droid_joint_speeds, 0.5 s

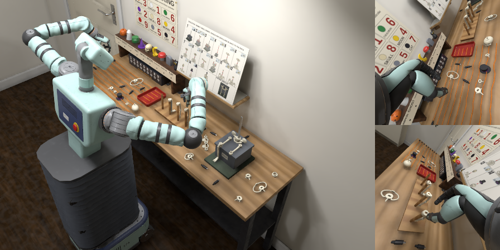R joints 61 65 -34 104 125 -88 8, 495 -183 187, -8 3 -100, 40 92 0, 16, tips 13 19 105, 13 59 105, 5 36 62. L joints 95 123 -85 114 143 -63 -13, 404 425 250, 0 -1 -100, -82 57 0, 14, tips 13 -21 105, 13 -58 106, 6 -37 62. Torso joints 210. Base. Camera -503 -1279 1409, 50 54 -68, 74 -67 1

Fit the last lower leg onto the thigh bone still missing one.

[0.27, -0.41, -0.18, -0.35, 0.29, -0.35, -0.43, 0.81, 0.000, 0.000, 0.000, 0.000, 0.000, 0.000, 0.000, 0.000, 0.000, 0.00, 0.00, 0.00, 0.00, 0.00, 0.00, 0.00, 0.83, 0.000, 0.000, 0.000, 0.000, 0.000, 0.000, 0.000, 0.000, 0.000, 0.000, 0.000, 0.000, 0.000]
